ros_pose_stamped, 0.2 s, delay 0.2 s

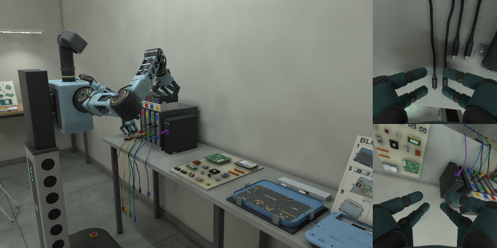R 418 -332 1122, 50 18 -85, -34 94 1, 36, tips 19 -26 111, 19 26 111, -19 18 131, -19 -19 131. L 481 249 784, 0 0 -100, 16 -99 0, 23, tips 19 20 109, 19 -20 109, -19 -20 109, -19 20 109. Base. Camera -377 -1464 1324, 60 76 -24, 78 -62 -1
right_pose: {position: {x: 0.4182, y: -0.3324, z: 1.1215}, orientation: {x: -0.164, y: 0.947, z: 0.050, w: 0.270}}
right_gripper: {position: 0.0364}
right_thumb: {thumb_x: 0.0186, thumb_y: -0.0262, thumb_z: 0.1106}
right_index: {index_x: 0.0186, index_y: 0.0264, index_z: 0.1107}
right_middle: {middle_x: -0.0186, middle_y: 0.0180, middle_z: 0.1308}
right_ring: {ring_x: -0.0186, ring_y: -0.0187, ring_z: 0.1314}
left_pose: {position: {x: 0.4812, y: 0.2491, z: 0.7842}, orientation: {x: -0.997, y: -0.081, z: -0.002, w: 0.001}}
left_gripper: {position: 0.0231}
left_thumb: {thumb_x: 0.0186, thumb_y: 0.0196, thumb_z: 0.1091}
left_index: {index_x: 0.0186, index_y: -0.0197, index_z: 0.1089}
left_middle: {middle_x: -0.0186, middle_y: -0.0196, middle_z: 0.1088}
left_ring: {ring_x: -0.0186, ring_y: 0.0201, ring_z: 0.1087}
base: {forward: 0.0000, left: 0.0000, turn_left: 0.000}

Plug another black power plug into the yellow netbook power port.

right_pose: {position: {x: 0.4179, y: -0.3325, z: 1.1216}, orientation: {x: -0.164, y: 0.947, z: 0.050, w: 0.270}}
right_gripper: {position: 0.0365}
right_thumb: {thumb_x: 0.0185, thumb_y: -0.0263, thumb_z: 0.1106}
right_index: {index_x: 0.0186, index_y: 0.0266, index_z: 0.1108}
right_middle: {middle_x: -0.0186, middle_y: 0.0179, middle_z: 0.1309}
right_ring: {ring_x: -0.0186, ring_y: -0.0188, ring_z: 0.1310}
left_pose: {position: {x: 0.4810, y: 0.2490, z: 0.7820}, orientation: {x: -0.997, y: -0.082, z: -0.002, w: 0.001}}
left_thumb: {thumb_x: 0.0186, thumb_y: 0.0200, thumb_z: 0.1090}
left_index: {index_x: 0.0186, index_y: -0.0196, index_z: 0.1090}
left_middle: {middle_x: -0.0186, middle_y: -0.0196, middle_z: 0.1087}
left_ring: {ring_x: -0.0186, ring_y: 0.0202, ring_z: 0.1088}
base: {forward: 0.0002, left: 0.0000, turn_left: 0.000}
